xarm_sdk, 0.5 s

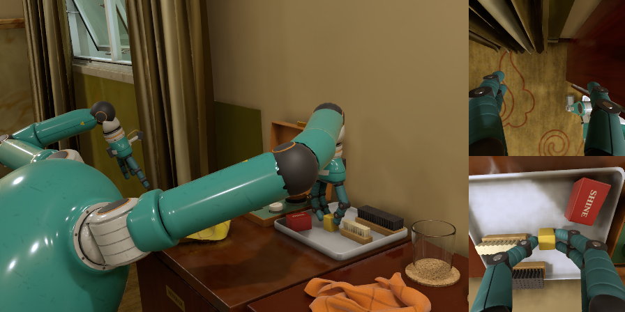R 615 -201 41, 0 0 -100, -2 100 0, 25, tips 0 -21 146, 12 21 147, -12 21 147. L 358 421 42, 33 0 -94, 1 -100 0, 126, tips 0 75 145, 12 -74 147, -12 -74 147. Base. Camera -139 -1131 520, 46 85 -26, 87 -50 -7
right.set_servo_cartesian([615.1, -200.9, 41.2, 179.9, -0.1, -178.6])
right.set_gripper_position(169)
right.move_thumb(0.0, -21.4, 145.6)
right.move_index(11.5, 20.8, 146.5)
right.move_middle(-11.5, 20.6, 146.7)
left.set_servo_cartesian([358.4, 421.4, 41.6, 180.0, -19.5, 0.6])
left.set_gripper_position(850)
left.move_thumb(0.0, 75.1, 145.4)
left.move_index(11.5, -74.1, 146.5)
left.move_middle(-11.5, -74.1, 146.5)
base.move(0.0, 0.0, 0.0)

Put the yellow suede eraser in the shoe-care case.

right.set_servo_cartesian([615.3, -200.8, 41.5, 179.9, -0.1, -178.6])
right.set_gripper_position(46)
right.move_thumb(0.0, -10.6, 142.1)
right.move_index(11.5, 13.9, 144.8)
right.move_middle(-11.5, 12.6, 145.1)
